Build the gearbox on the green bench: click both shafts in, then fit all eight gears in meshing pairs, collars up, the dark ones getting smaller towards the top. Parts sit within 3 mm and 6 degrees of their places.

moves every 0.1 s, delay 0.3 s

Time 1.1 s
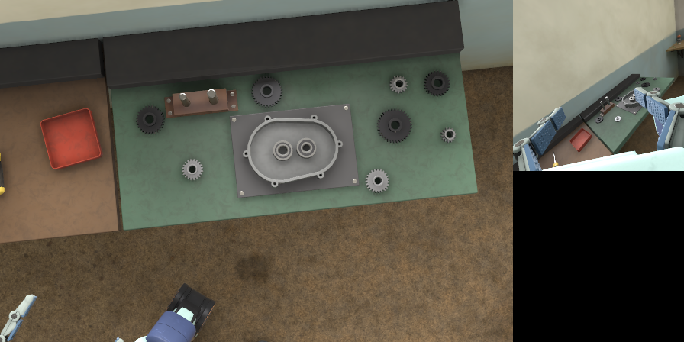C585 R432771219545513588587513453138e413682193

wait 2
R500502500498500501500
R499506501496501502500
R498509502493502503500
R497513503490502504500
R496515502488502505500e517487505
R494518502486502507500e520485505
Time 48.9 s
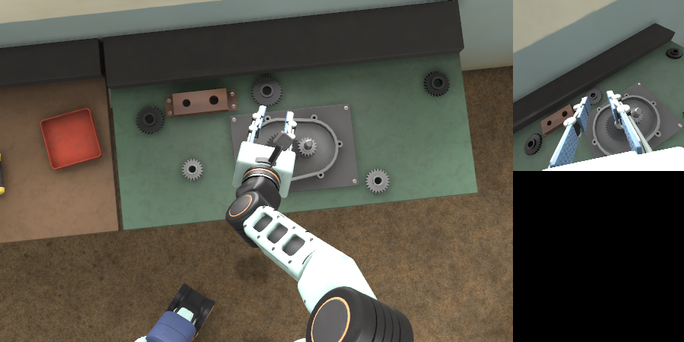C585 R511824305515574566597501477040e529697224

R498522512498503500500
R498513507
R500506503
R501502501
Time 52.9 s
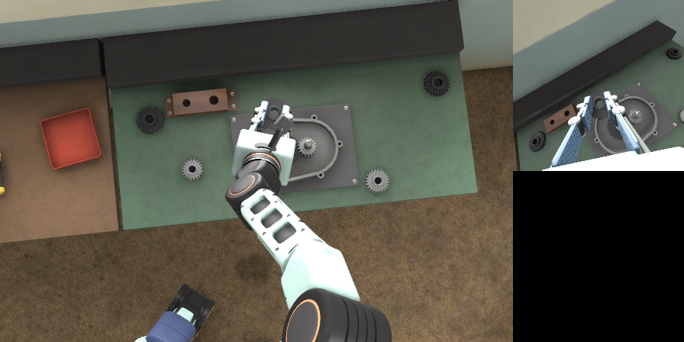C585 R512818302512579561598500481027e525688220

R503509495500495500500
R500507500
hold
hold
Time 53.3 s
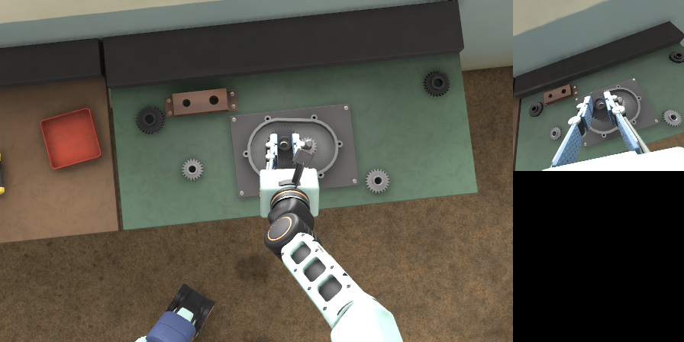C585 R516818289499579562600500502027e537689205

hold
R501505500
R501511500
R500519500
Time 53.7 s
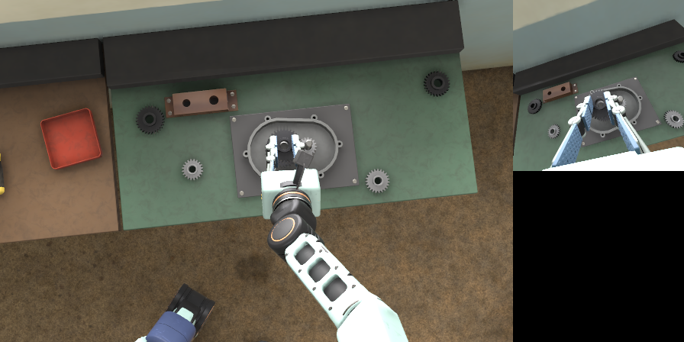C585 R516820289498579562600499504027e539691205

R500525499
R500528499e510526511
R500526499
R500520499
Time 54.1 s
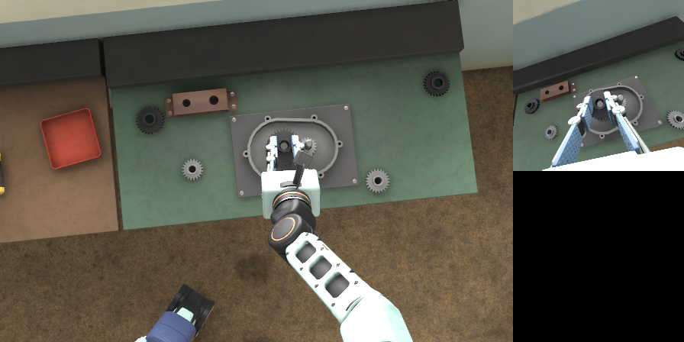C585 R516825290498579562600500504027e541695207

R500512499
hold
R500501499
hold
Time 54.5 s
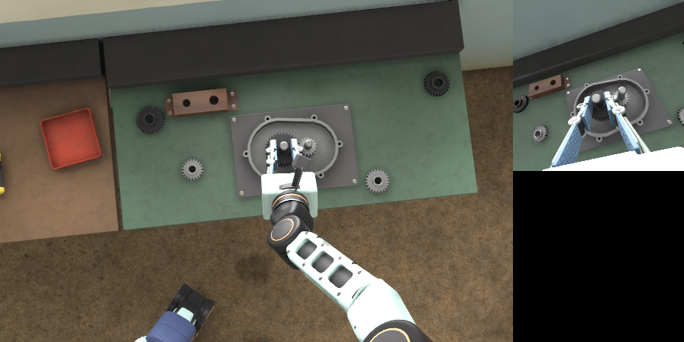C585 R516836289498578562600500504027e546706211

hold
R500501499500500500510
R500501499500500500508
hold
hold
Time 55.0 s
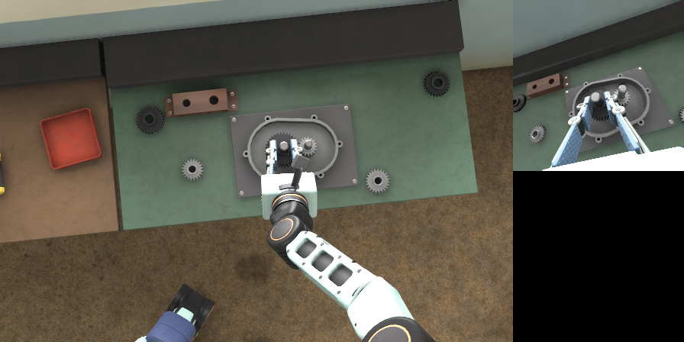C585 R516838289498578562600499504027e546707211

hold
hold
R500498496
R500493491
R501485483
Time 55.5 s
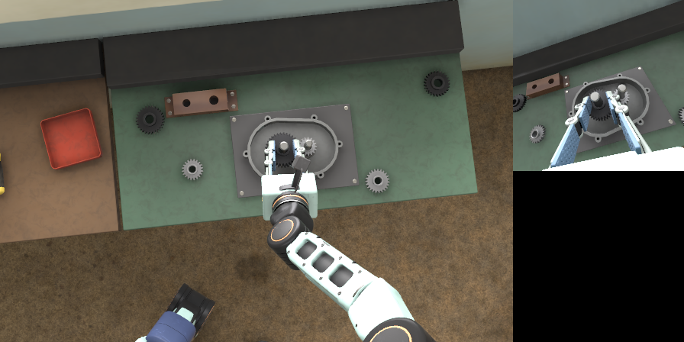C585 R516838289498578562600499504035e546707211

R500479475
R493481468501500501500
R482488466503499501497
R468502474506499500497e513518496
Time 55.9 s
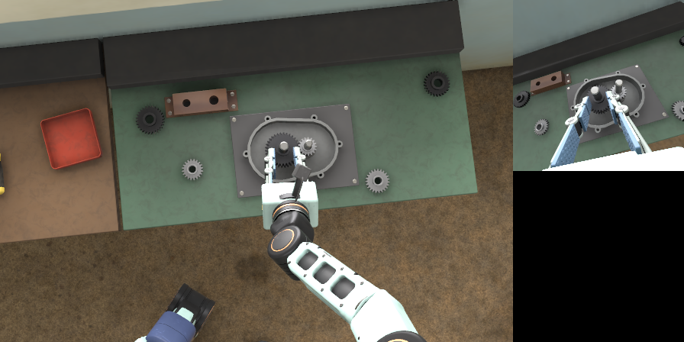C585 R516833284498579562600499504035e546704207

R456513484507498500500
R450518494508498501500
R451518500508498501500
R450518504508498501500
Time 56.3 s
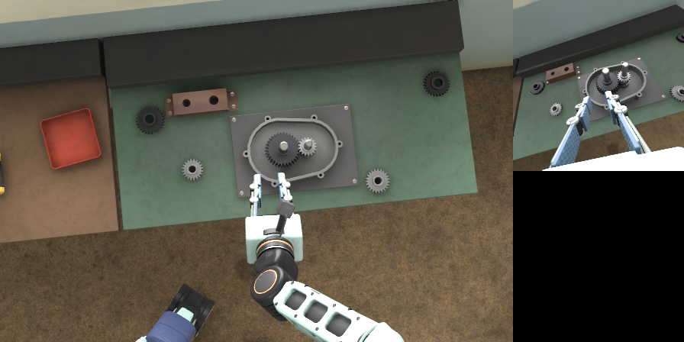C585 R506830271497574567600499505032e549703200

R452517507507498501500
R457515509506499501500e483552533
R464512510505499500500
R476508508504499500500
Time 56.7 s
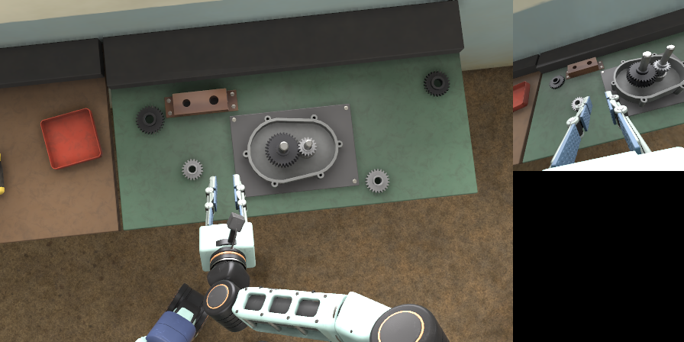C585 R484838272494566575600500508032e552728212

R486505505
R493502502
hold
R500500500
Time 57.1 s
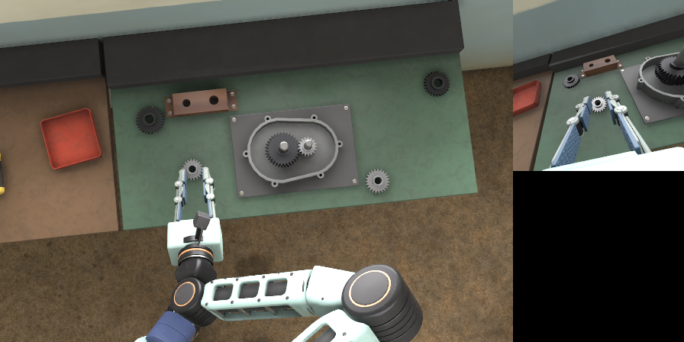C585 R471843276493561579600499509032e546747224

hold
hold
hold
hold
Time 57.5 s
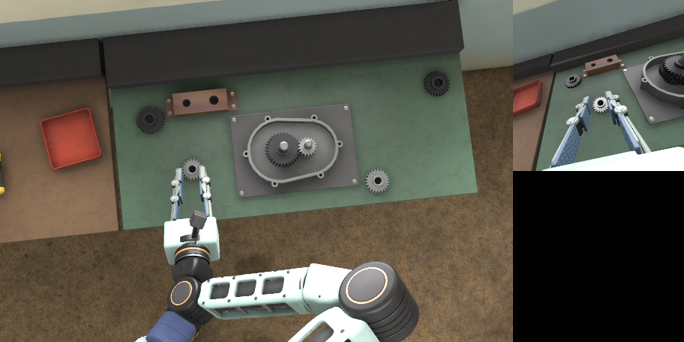C585 R470843277493561579600499509032e545748225

R500501500
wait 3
R500502503501500500500
R500505505
R499510506
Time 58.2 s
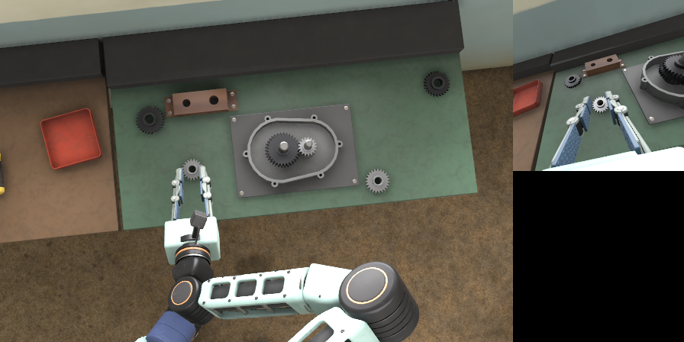C585 R470843277493561579600499509032e545748225

R499513507500499500500
R499512505
R500509502
R500505500
